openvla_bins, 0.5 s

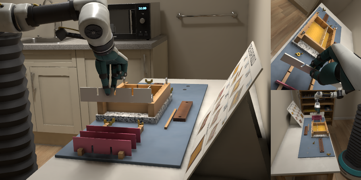R -76 -1 1001, 5 97 24, 27 -25 93, 0, tips 15 39 124, 25 51 126, 6 53 125, -10 43 56, -22 42 51. Base. Camera 387, -4 -97 -24

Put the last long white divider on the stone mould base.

132 117 147 130 160 136 0 128 128 128 128 128 128 128 128 128 128 128 128 128 128 128 128 128 128
